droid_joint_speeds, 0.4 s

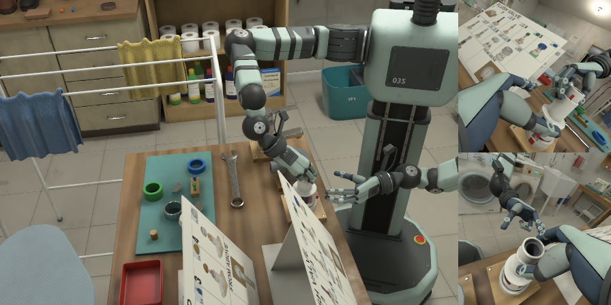R joints 108 69 63 103 49 -38 -95, 410 -248 143, -38 23 -90, 54 84 -1, 34, tips 13 13 105, 20 60 105, 5 60 105, -9 36 47. L joints 74 11 46 100 -51 26 -27, 411 -171 123, -12 -99 -9, -99 12 0, 78, tips 13 7 104, 20 -82 107, 5 -86 105, -8 -34 56. Torso joints 740. Base. Camera 1326 -134 950, -74 -26 -62, -29 95 -6

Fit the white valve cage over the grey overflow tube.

[-0.06, -0.01, -0.02, -0.02, -0.07, 0.03, 0.00, 0.76, 0.000, 0.000, 0.000, 0.000, 0.000, 0.000, 0.000, 0.000, 0.000, 0.000, 0.000, 0.000, 0.00, 0.00, 0.00, 0.00, 0.00, 0.00, 0.00, 0.02, 0.000, 0.000, 0.000, 0.000, 0.000, 0.000, 0.000, 0.000, 0.000, 0.000, 0.000, 0.000, 0.000, 0.000, 0.000, 0.000]
